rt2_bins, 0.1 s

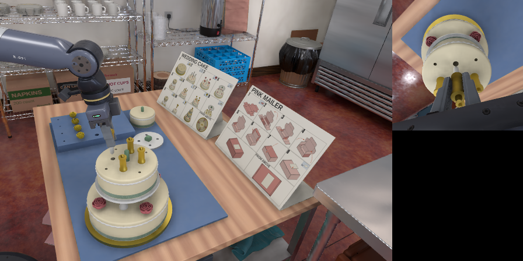R 546 -176 1049, 17 -6 -98, 34 94 0, 20. Base. Camera 410 -829 1502, 44 72 -53, 88 -47 9

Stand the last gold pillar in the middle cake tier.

0 127 127 124 128 128 128 255 128 128 128
